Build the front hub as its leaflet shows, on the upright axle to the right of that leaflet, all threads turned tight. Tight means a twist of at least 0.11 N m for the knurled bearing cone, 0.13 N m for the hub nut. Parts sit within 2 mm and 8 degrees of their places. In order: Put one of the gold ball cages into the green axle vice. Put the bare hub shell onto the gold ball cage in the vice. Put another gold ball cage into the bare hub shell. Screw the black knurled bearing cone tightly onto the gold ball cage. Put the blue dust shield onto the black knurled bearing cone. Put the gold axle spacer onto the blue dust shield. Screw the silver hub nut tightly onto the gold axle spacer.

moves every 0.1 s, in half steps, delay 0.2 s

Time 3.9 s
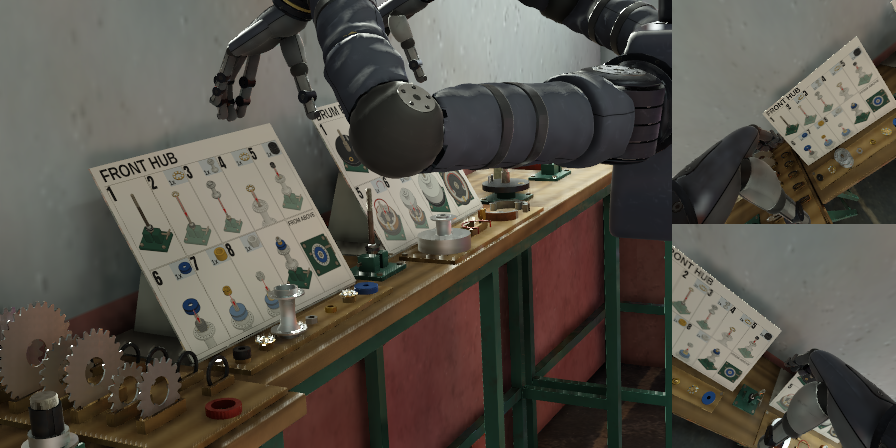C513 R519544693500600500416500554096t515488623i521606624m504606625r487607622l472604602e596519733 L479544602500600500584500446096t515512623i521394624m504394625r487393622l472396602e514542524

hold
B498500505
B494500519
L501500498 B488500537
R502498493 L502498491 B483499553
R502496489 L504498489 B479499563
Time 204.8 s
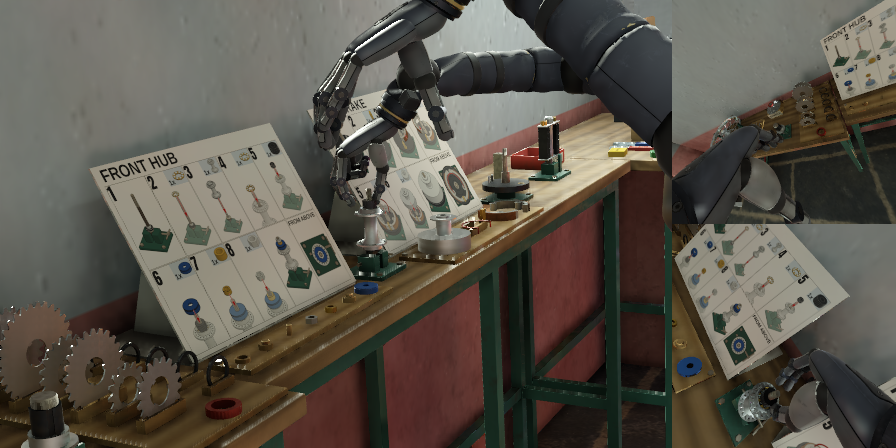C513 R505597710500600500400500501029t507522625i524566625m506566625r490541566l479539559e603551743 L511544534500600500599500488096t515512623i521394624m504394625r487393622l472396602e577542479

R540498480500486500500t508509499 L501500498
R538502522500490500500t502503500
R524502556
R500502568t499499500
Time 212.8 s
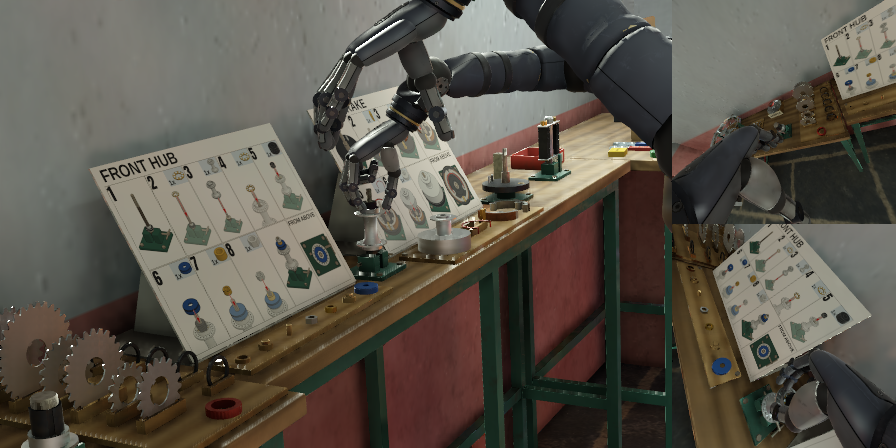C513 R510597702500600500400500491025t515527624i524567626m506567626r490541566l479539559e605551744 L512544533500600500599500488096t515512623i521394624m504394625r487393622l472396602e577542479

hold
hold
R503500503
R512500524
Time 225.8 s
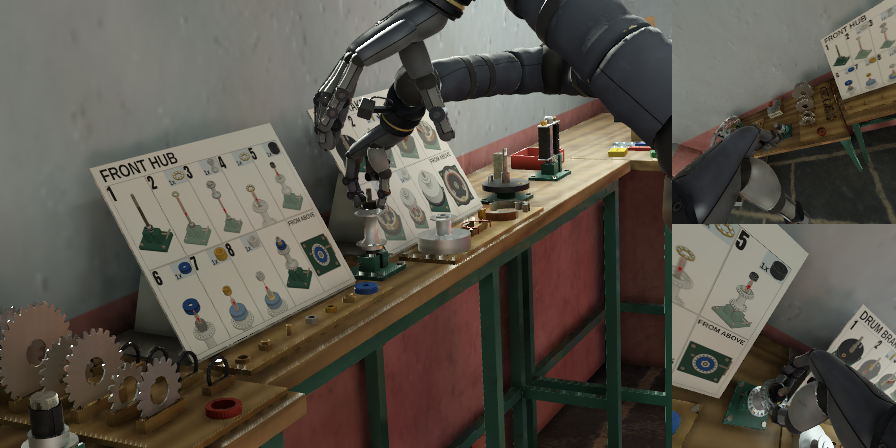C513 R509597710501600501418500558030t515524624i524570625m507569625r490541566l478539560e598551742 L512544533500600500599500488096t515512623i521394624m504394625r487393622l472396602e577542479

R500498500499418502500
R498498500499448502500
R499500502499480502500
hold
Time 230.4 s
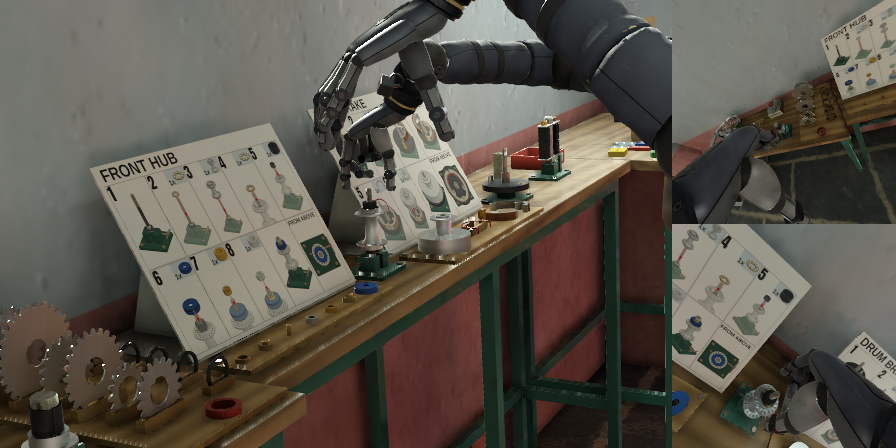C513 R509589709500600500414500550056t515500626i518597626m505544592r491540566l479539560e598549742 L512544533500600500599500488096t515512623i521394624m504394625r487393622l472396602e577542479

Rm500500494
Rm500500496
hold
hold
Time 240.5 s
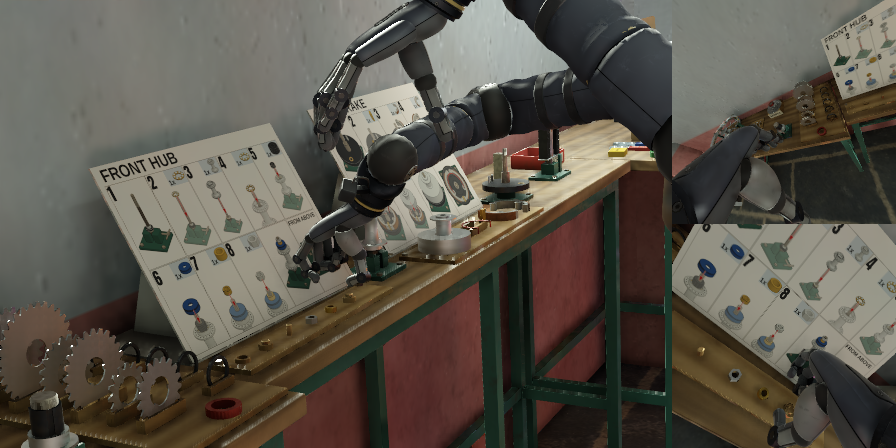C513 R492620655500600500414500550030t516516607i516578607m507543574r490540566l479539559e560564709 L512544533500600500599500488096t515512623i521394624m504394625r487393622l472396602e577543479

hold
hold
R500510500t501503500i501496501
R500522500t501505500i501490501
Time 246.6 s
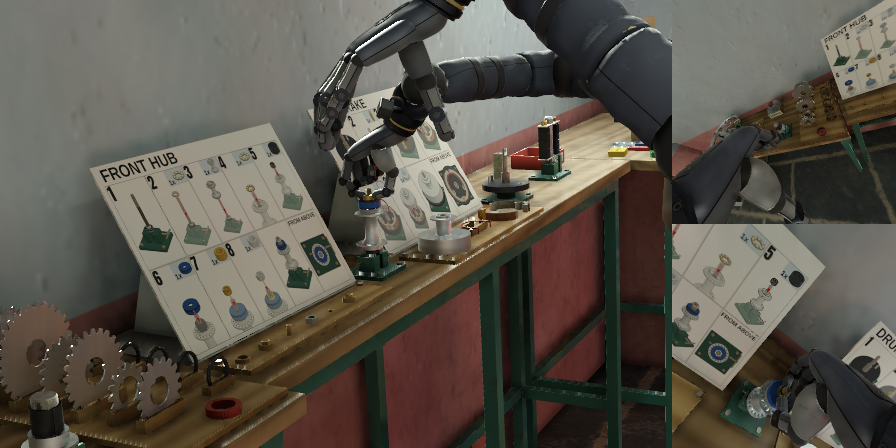C513 R509598710500600500414499550005t518532606i518560608m506544565r490542557l478541552e599553742 L512544533500600500599500488096t515512623i521394624m504394625r487393622l472396602e577543479

Rt500501500i501497499
R500500500t500499500i500499500
R500498500t500498500i500502500
R500494500t500497500i500503500
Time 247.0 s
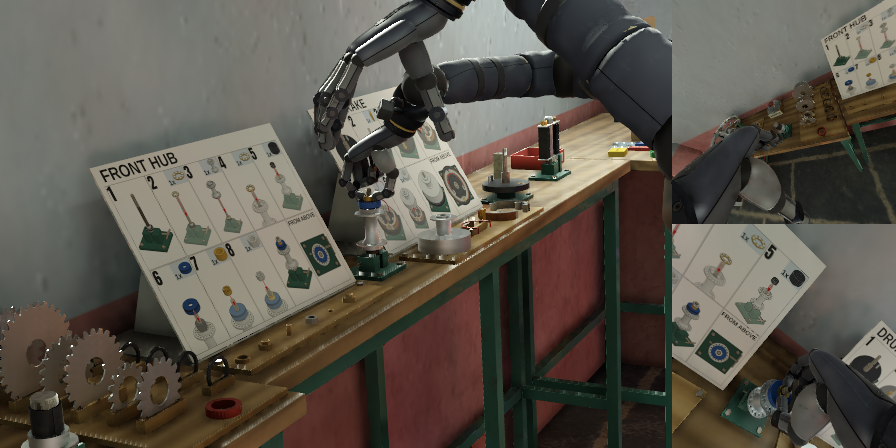C513 R509598710500600500414499550006t518532607i518560608m506544565r490542557l478541552e599553742 L512544533500600500599500488096t515512623i521394624m504394625r487393622l472396602e577543479

R500480498t500496500i500504500
R498466492t499494500i499507500m500500502r500500502l500500502
R492478475500494500500t499497500m500499505r500500503l500499504
R483500455500488500500i499504499m500499507r500500504
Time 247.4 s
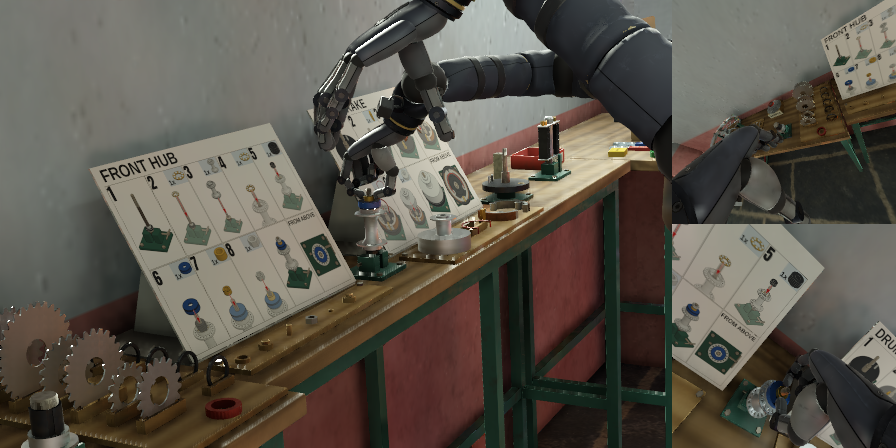C513 R509596710500600500414500550011t518528607i518564608m506544565r490542557l478541552e598552742 L512544533500600500599500488096t515512623i521394624m504394625r487393622l472396602e577543479

R473522430500484498500m500500506r500498506l500500503
R467532415500480500500m500500504r500498504l501498503
R465534406500476500500m500500503r500498503l501499503
R467536405500476500500r500500502e443510466
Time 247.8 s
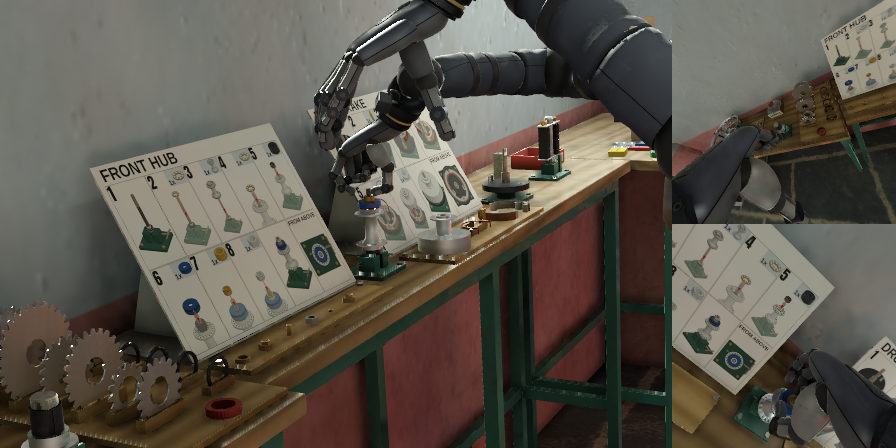C513 R504597699500600500409500542016t517525607i517569607m506544572r490541563l478541556e589553738 L512544533500600500599500488096t515512623i521394624m504394625r487393622l472396602e577543479

R467536405500476500500
R467534405500476502500r500500501l500500501
R467536403500476500500
R465536406498478500500
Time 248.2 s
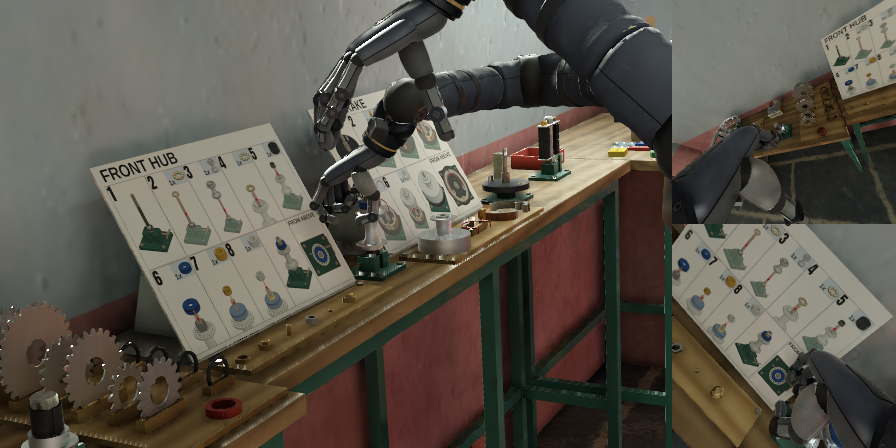C513 R497604679500600500403500525016t517525607i517569607m506543574r490541566l479539559e577556729 L512544533500600500599500488096t515512623i521394624m504394625r487393622l472396602e577542479

R467536405498478500500
R467536407500478502500
R468540411500480502500
R470542417500484500500
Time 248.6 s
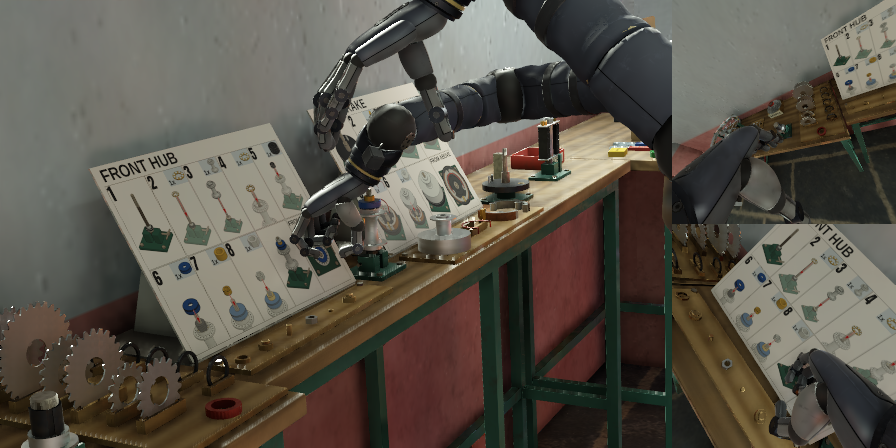C513 R490612658500600500400500509016t517525607i517569607m506543574r490540566l478539559e565560717 L512544533500600500599500488096t515512623i521394624m504394625r487393622l472396602e577542479

R478536435
R485528456
R493514479499500502500
R499504494
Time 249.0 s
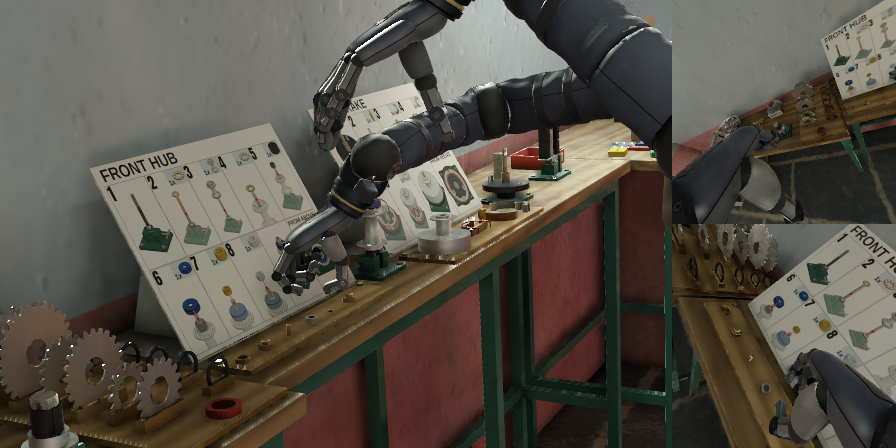C513 R484620642501600501400501500016t517525607i517569607m506543574r490540566l478539559e558565706 L512544533500600500599500488096t515512623i521394624m504394625r487393622l472396602e577542479

hold
hold
R498514500
R498528500500502500500
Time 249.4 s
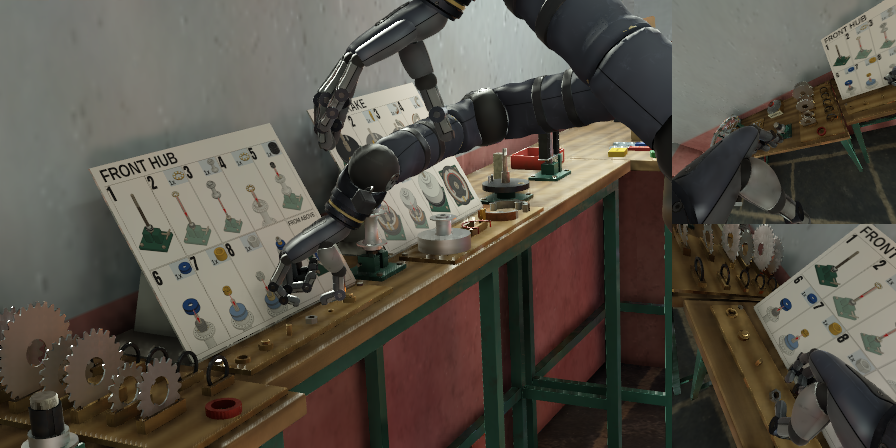C513 R484621641500600500400500499016t517525607i517569607m506543574r490540566l478539559e558565705 L512544533500600500599500488096t515512623i521394624m504394625r487393622l472396602e577542479

R500530502
R500522502
R500516502
R500512500
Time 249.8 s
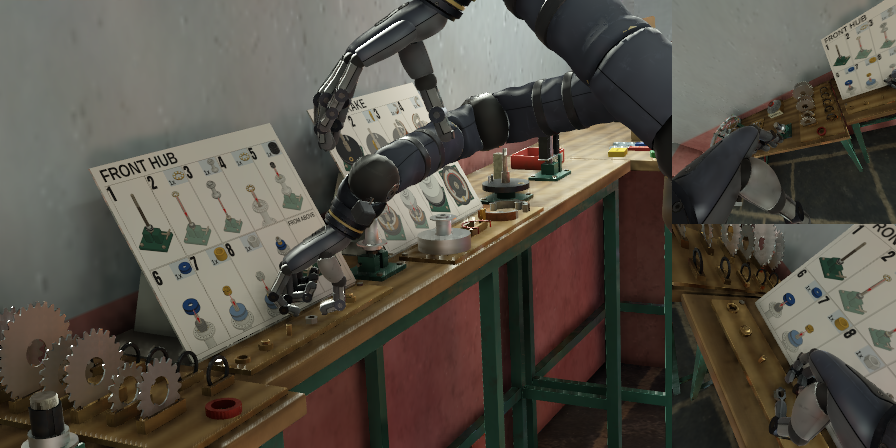C513 R484626641500600500400500500016t517525607i517569607m506543574r490540566l478539559e558568705 L512544533500600500599500488096t515512623i521394624m504394625r487393622l472396602e577542479

hold
hold
Rt500504500i500496501
R502502500t500505500
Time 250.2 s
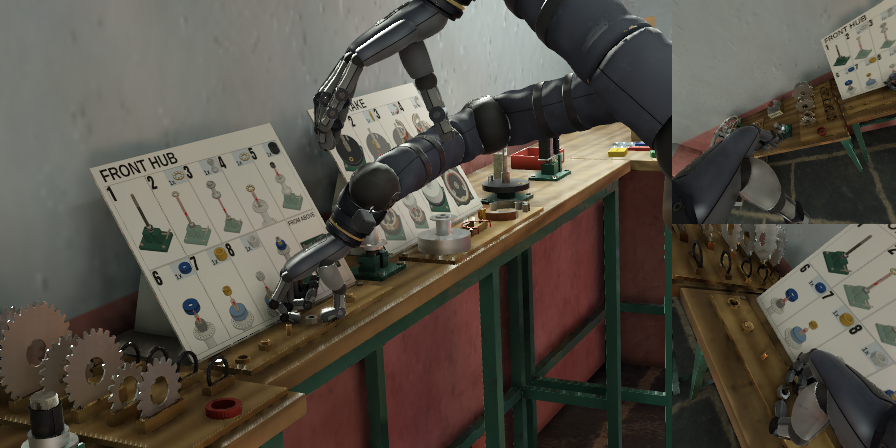C513 R484628641500600500400500500016t517525607i517569607m506543574r490540566l478539559e558568704 L512544533500600500599500488096t515512623i521394624m504394625r487393622l472396602e577542479

Ri501495501
Ri501495500
Ri501495500
Rt500501500i500495500
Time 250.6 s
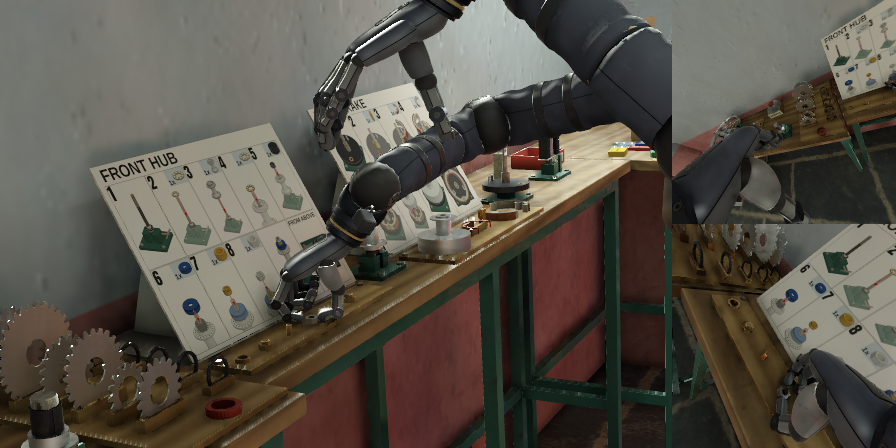C513 R484628641500600500400500500008t517530607i518564608m506543574r490540566l478539559e558568705 L512544533500600500599500488096t515512623i521394624m504394625r487393622l472396602e577542479

Rt500502500i500495500
Rt501499500i500499500
Rt501502498i501498498m500500498r500500499l501500499
Rt501503498m500500497r500500497l501500497
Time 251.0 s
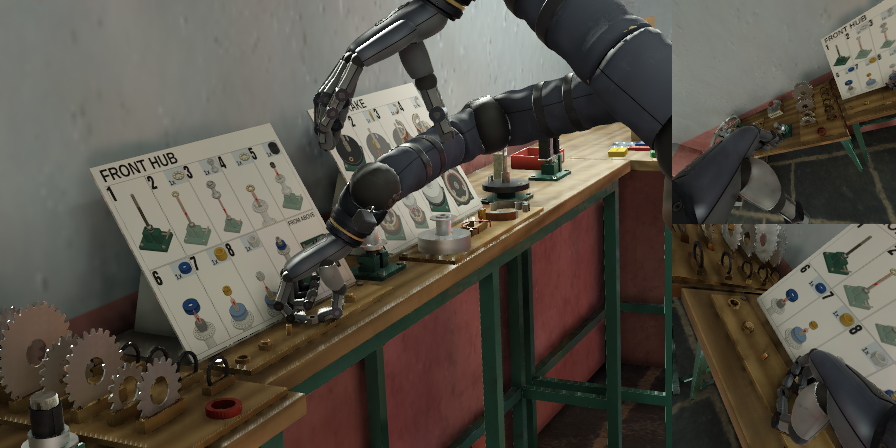C513 R484628641500600500400500500006t517531607i518560608m506543574r490540566l478539559e558568705 L512544533500600500599500488096t515512623i521394624m504394625r487393622l472396602e577542479

Rt500504498i500496499m500500497
Rm500500497r500500497
Ri500496499m500500497r500500497l500500498
Rm500500497l500500498
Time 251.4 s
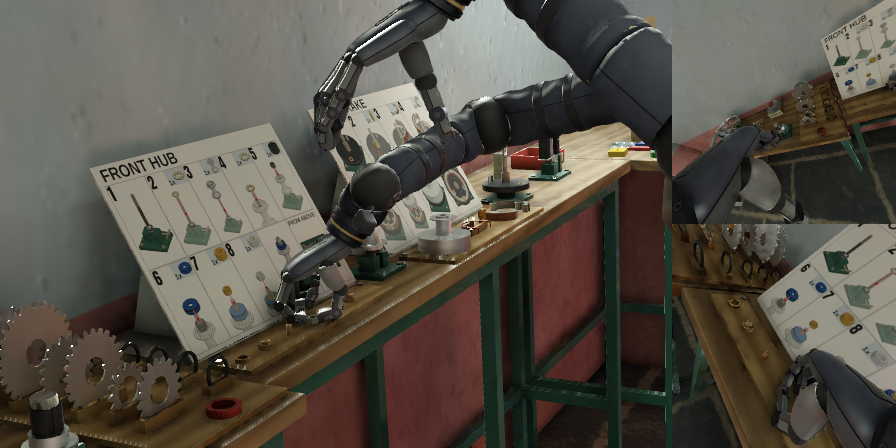C513 R484628641500600500400500500005t518532606i518560607m506543571r490540563l479539557e558569705 L512544533500600500599500488096t515512623i521394624m504394625r487393622l472396602e577542479

Rm500500497r500500497l500501498
Rm500500497l501501498
R500494500
R500484502m500501498r500501498l500501498
